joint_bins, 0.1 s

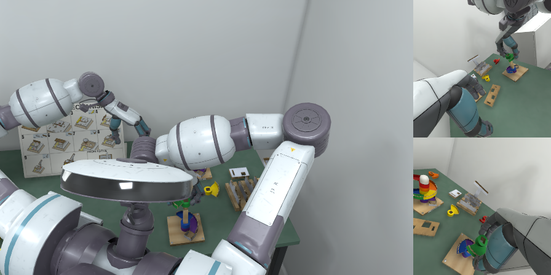R joints 154 14 -97 133 -76 106 -12, 459 30 167, -3 2 -100, 58 -81 -4, 55, tips 22 19 153, 34 95 154, 9 94 155. L joints 149 79 -95 117 121 -71 -31, 589 312 233, -1 -1 -100, -35 94 -1, 71, tips 21 -12 154, 34 -104 155, 9 -104 154. Torso joints 275. Base. Camera -194 -294 979, 75 28 -60, 38 -92 5

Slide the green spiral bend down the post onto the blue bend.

127 126 126 128 127 128 130 85 128 128 128 128 128 128 128 128 128 128 128 128 128 128 128 128 152 128 128 128 128 128 128 128 128 128 128 128 128 128
